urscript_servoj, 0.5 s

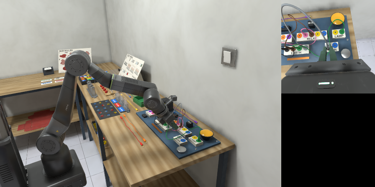R joints 24 34 75 17 38 -29, 634 -283 908, 57 -6 -82, -10 -99 0, 10. Torso joints 314. Base. Camera 52 -1012 1483, 44 81 -38, 87 -49 -6
servoj([0.4242, 0.5991, 1.3116, 0.2977, 0.6697, -0.5030])
rq_move(233)
set_torso([0.314])
set_base([0.000, 0.000, 0.0000])

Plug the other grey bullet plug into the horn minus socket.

servoj([0.4117, 0.6833, 1.2864, 0.3109, 0.6087, -0.5164])
rq_move(255)
set_base([0.000, 0.000, 0.0002])
